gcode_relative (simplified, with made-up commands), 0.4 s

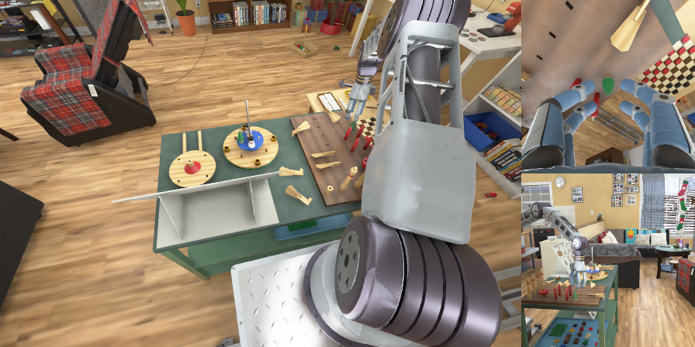R 848 -388 108, -10 -10 -99, 71 -71 0, 36, tips 18 -26 147, 18 26 147, -18 26 147, -18 -26 147. Base. Camera 230 174 703, 55 -13 -82, -22 -98 0

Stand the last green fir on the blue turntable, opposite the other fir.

G91 G1 X1.2 Y1.0 Z-31.8 A0.0 B0.0 C0.0 S36.4
